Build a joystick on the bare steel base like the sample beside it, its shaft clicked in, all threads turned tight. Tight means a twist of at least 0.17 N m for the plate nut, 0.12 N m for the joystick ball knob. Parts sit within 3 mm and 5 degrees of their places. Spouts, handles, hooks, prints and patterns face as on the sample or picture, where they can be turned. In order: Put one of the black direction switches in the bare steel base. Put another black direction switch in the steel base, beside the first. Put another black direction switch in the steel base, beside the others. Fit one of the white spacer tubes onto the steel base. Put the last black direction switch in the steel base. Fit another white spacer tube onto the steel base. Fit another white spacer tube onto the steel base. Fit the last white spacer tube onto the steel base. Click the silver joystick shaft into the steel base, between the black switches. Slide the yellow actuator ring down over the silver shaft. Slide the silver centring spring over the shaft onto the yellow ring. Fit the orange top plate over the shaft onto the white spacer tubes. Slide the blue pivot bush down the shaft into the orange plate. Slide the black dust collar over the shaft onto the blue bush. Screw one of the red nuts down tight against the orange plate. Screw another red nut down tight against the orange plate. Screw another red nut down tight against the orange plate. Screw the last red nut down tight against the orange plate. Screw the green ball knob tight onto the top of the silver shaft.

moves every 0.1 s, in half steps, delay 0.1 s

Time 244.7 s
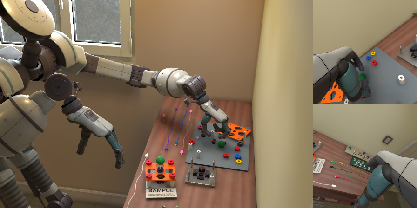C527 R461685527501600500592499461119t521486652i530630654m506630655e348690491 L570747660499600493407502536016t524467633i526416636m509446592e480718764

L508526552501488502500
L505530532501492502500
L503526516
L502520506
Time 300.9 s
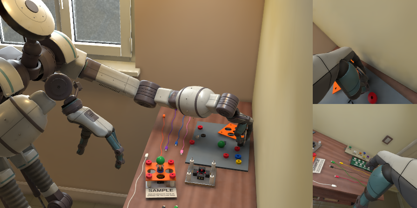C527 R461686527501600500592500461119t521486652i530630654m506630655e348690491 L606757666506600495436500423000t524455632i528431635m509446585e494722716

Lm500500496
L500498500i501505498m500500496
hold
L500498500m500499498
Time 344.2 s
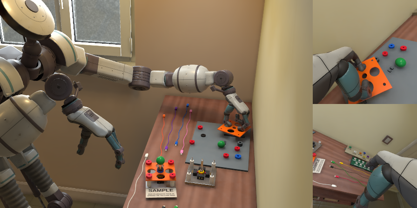C527 R461686527501600500592500461119t521486652i530630654m506630655e348689491 L598753687488598483419501559017t525469634i526417635m508445583e483719757

L449470408500486500500t500497498i501505498m500499498
L444472401500486500500t500496498e498508494
L441474398500486500500i501506498m500500498
L443474397500486500500t500495498i501507498
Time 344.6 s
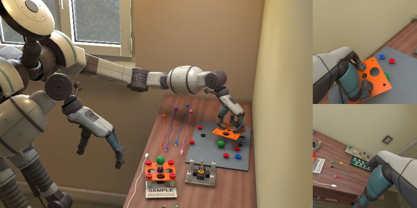C527 R461686527500600500592500461119t521486652i530630654m506630655e348689491 L588747670490598482414501551017t525469634i526417636m508444580e482721757

L443476397501484502500
L443476399501484502500
L441476398500484500500m500500499
L441478398498486501500
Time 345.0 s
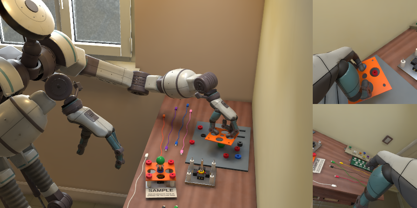C527 R461686527500600500592500461119t521486652i530630654m506630655e348689491 L577742649492598481409500541017t524469634i526417636m509445579e483724751

L443476397498486501500
L443478397500484500500e519512434
L443482399500484500500e518510430
L445486405500486500500e515510427
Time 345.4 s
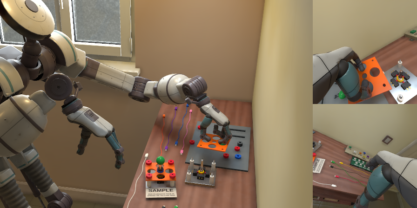C527 R461686527500600500592500461119t521486652i530630654m506630655e348689491 L565737629494598479405501531017t524469634i526417636m509445578e486727739

L451488415501488502500e511510428
L457494426501490502500e508510438
L468504444500492500500e504510452
L478516461500494500500
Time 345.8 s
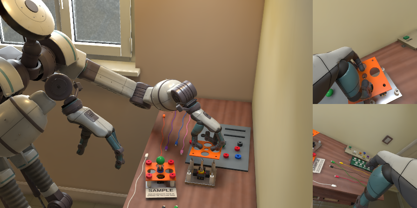C527 R461686527500600500592500461119t521486652i530630654m506630655e348689491 L555735612495598479402500522017t524469634i526417636m509445578e489729725

L488524479500496500500
L495524491t501497498i500504498
L499518498t501498499i500503499m500500502
Lm500500503
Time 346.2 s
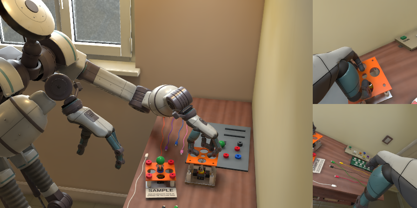C527 R461686527501600500592500461119t521486652i530630654m506630655e348689491 L551739606496598479402500519017t524469634i526417636m509445578e488732721

hold
L498500501m500500502
hold
hold
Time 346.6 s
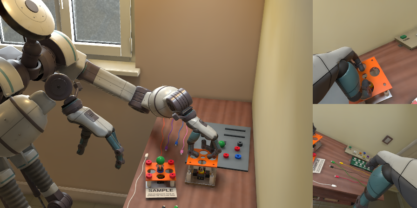C527 R461686527501600500592500461119t521486652i530630654m506630655e348689491 L551740606496598479402500519017t525469634i526417636m509445581e487732721

L501502502501500502500
L499504503503502503500
L499506503
L498508501
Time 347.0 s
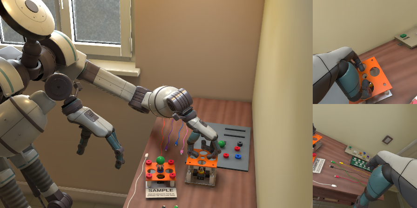C527 R461686527501600500592500461119t521486652i530630654m506630655e348689491 L551741606494598480402498520017t525469634i526417636m508445582e488732721

L500512500
L500512500
L500512500
L500512500
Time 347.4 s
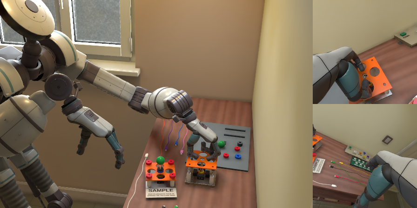C527 R461686527501600500592500461119t521486652i530630654m506630655e348689491 L551743606494598480402498520017t525469634i526417636m508445582e487733721

L500512500
L500512500
L500512500
L500512500
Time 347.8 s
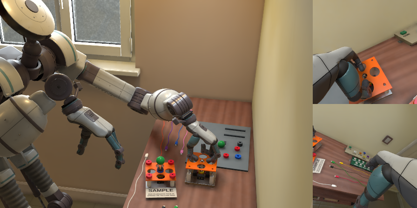C527 R461686527501600500592500461119t521486652i530630654m506630655e348689491 L551745606494598480402498520017t525469634i526417636m508445582e486734722

L500512500
L500512500
L500510500
L500508500
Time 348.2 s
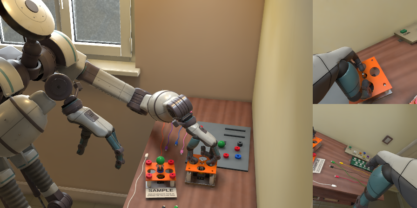C527 R461686527501600500592500461119t521486652i530630654m506630655e348689491 L551748606494598480402498520017t525469634i526417636m508445582e485735722

L500506500
L500506500t499498498m500501501
L501504502
L501506502
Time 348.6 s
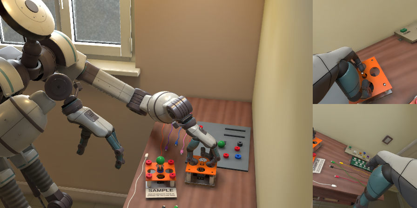C527 R461686527501600500592500461119t521486652i530630654m506630655e348689491 L551749606494598480402498520017t525469634i526417636m509445582e485736722

L500508500
L500510500
L500512500t500497499i501505498m500499498
L501512502t499499499i500504498m500499499
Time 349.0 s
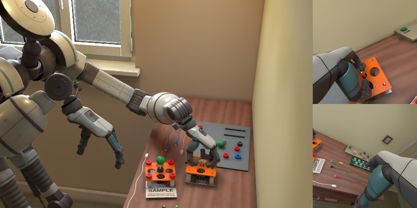C527 R461686527501600500592500461119t521486652i530630654m506630655e348689491 L551751606494598480402498520017t525468633i526417636m509446583e485736722

L500510500
L500508500m500500501
L500508500
L500508500
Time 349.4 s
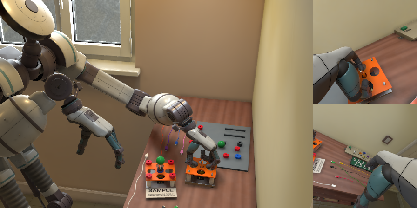C527 R461686527501600500592500461119t521486652i530630654m506630655e348689491 L551753606494598480402498520017t524469633i525417635m508445582e484737722

L500510500t500498499
hold
L500500500i501504499
hold
Lt499498499
hold
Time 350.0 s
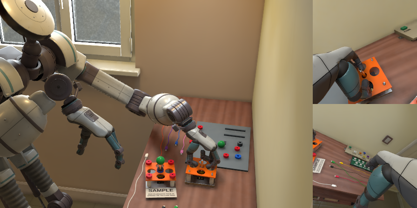C527 R461686527501600500592500461119t521486652i530630654m506630655e348690491 L551753606494598480402498520017t525468633i526417635m508445582e484737722

hold
Lt500497498i501506498m500500499
Lt500498499i500503499
Lt501500500i499500500m500500501
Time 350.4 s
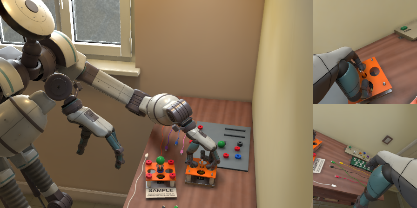C527 R461686527501600500592500461119t521486652i530630654m506630655e348689491 L551753606494598480402498520017t525468633i526417636m508445582e484737722

Lt500501500i500499500m500500501
hold
Lt499502500i500498500
Lt500501500
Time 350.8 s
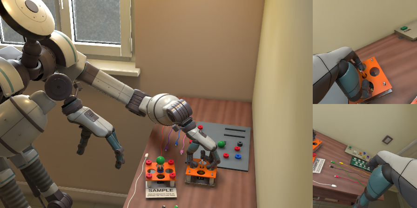C527 R461686527501600500592500461119t521486652i530630654m506630655e348689491 L551753606494598480402498520019t525469633i526416636m508445583e484737722

L500496500m500501504
L500488500m500501507
L501474502m500500507
L503460503500502500500m500500506
L511454507500506500500
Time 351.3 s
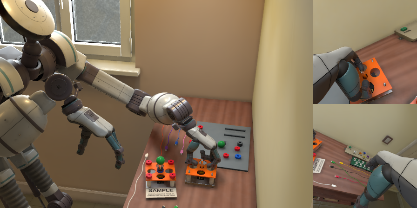C527 R461686527501600500592500461119t521486652i530630654m506630655e348690491 L551750607494598480402498520020t525470634i525414636m508446589e484737722

L522458515502512499500
L535472526503518497500t499498500i500501500m500500501
L546484535503524497500m500500501
L555492542502528495500
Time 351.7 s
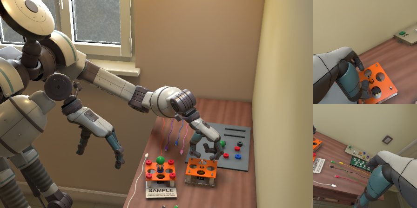C527 R461686527501600500592500461119t521486652i530630654m506630655e348689491 L555742609494598482404499527019t525470634i525414636m508446592e487732724

L563498548502532495500
L568504550502534495500e510468535
L571506551503536497500
L571508551503538497500
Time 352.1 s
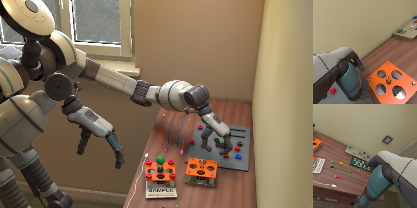C527 R461686527501600500592500461119t521486652i530630654m506630655e348689491 L567742618494599486412501548017t524468634i525415636m508446593e489726730

L571512551503538497500
L571514551502536495500
L568514550502534495500
L563516546503532497500
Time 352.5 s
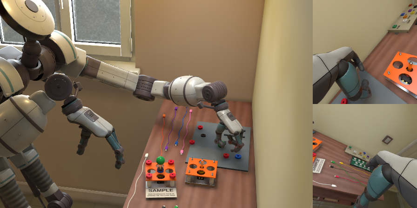C527 R461686527501600500592500461119t521486652i530630654m506630655e348689491 L582744629493599490428501569017t524468634i525415636m508446593e492720732

L554518540504528499500
L543524532504524499500
L531532521501516497500
L519532512501510497500
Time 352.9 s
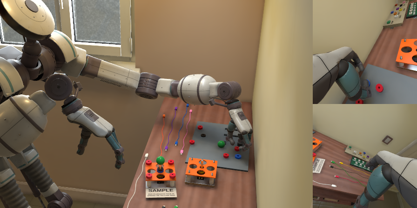C527 R461686527501600500592500461119t521486652i530630654m506630655e348689491 L593748637492600494443501582017t524468634i525415636m508446593e495716727

L508528506
L503516501
hold
L498502501
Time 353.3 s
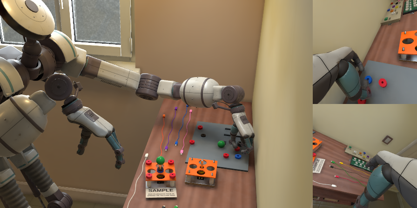C527 R461686527501600500592500461119t521486652i530630654m506630655e348689491 L596754638493600495447501585017t524468634i525415636m508446593e495716725

hold
hold
L502506499
L504512501
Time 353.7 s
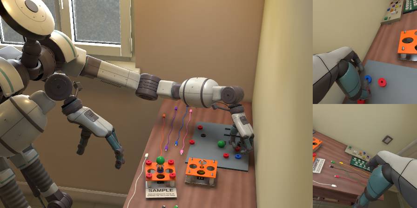C527 R461686527501600500592500461119t521486652i530630654m506630655e348689491 L595754639493600495447501585017t524468634i525415636m508446593e495717726

L502520499
L500524500
L500524500
L500520500
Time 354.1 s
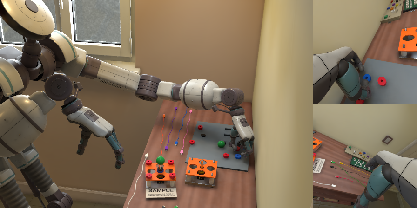C527 R461686527501600500592500461119t521486652i530630654m506630655e348689491 L596757639493600495447501585017t524468634i525415636m508446593e495718725

L499516498
L499512498
L500506500
hold
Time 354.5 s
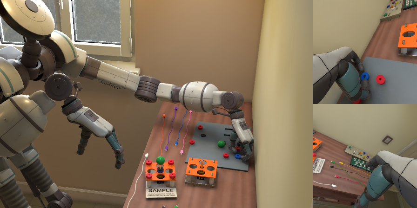C527 R461686527501600500592500461119t521486652i530630654m506630655e348689491 L596761638493600495447501585017t524468634i525415636m508446593e494719724

Li500502500
Lt500496500i500506500
hold
Lt500496500i501506500
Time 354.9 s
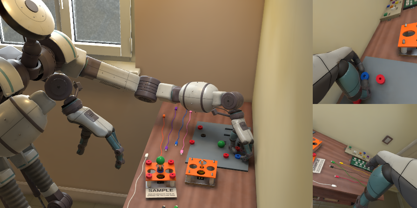C527 R461686527501600500592500461119t521486652i530630654m506630655e348689491 L596761639493600495447501585016t524468634i526417636m508446593e494719725

Li501506500
Lt500498500i501506500
Lt500502499i500501499
Lt500500498i500502498m500500499
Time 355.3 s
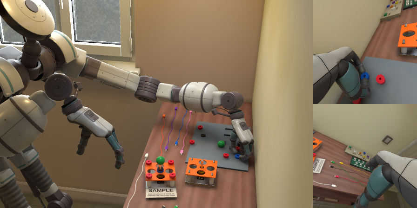C527 R461686527501600500592500461119t521486652i530630654m506630655e348689491 L596761639493600495447501585009t524464634i526424636m508446593e494719724

Lt501497498i501503498m500501496
Lt501496499i501505499
Lm500500496
Lt500498499i500504499m500500496
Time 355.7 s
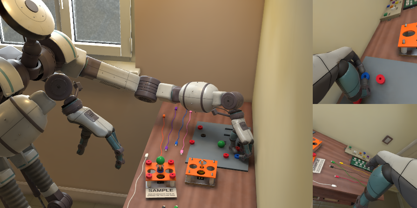C527 R461686527501600500592500461119t521486652i530630654m506630655e348689491 L596761639493600495447501585009t524465633i527424635m508446590e494719725

Li500503499m500500496
Lm500500496
Lm500499498
hold
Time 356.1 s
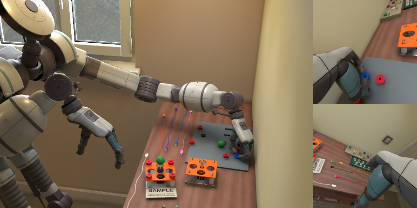C527 R461686527501600500592500461119t521486652i530630654m506630655e348689491 L596761639493600495447501585008t525464633i526424636m509446585e494719725

L500496500
L500488500
L499476498
L494462496e507484508
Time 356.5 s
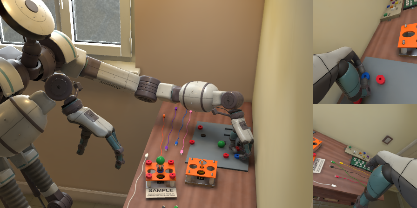C527 R461686527501600500592500461119t521486652i530630654m506630655e348689491 L596760639493600495447501585009t525464633i526424636m509445584e494719725

L482454485e505486513
L465452474500498500500
L448454461
L436452450501496502500i501504498
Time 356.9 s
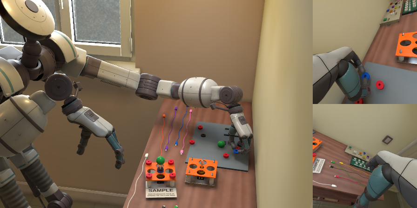C527 R461686527501600500592500461119t521486652i530630654m506630655e348690491 L592752636494600495446501584009t525464633i526424636m509445584e495717727

L426454441t499498499m500500499
L421456437498496501500i501505497m500500498
L416458436t500497499m500499497
L416458436501496502500m500499497
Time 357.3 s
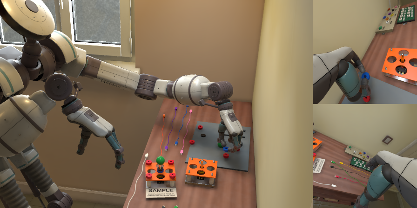C527 R461686527501600500592500461119t521486652i530630654m506630655e348689491 L578742625494600495444501583009t524464633i527424636m509445583e494718729

L421460439m500499497
L428468440499498503500e504500486
L438476450498498501500
L446486460
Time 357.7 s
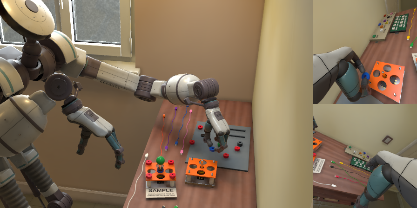C527 R461686527501600500592500461119t521486652i530630654m506630655e348690491 L562734613493600494442501582010t525465634i527425635m509444580e494719727

L460498470500498500500
L474516480
L487524488t499497498
L494524496t499498499i500503499m500500501
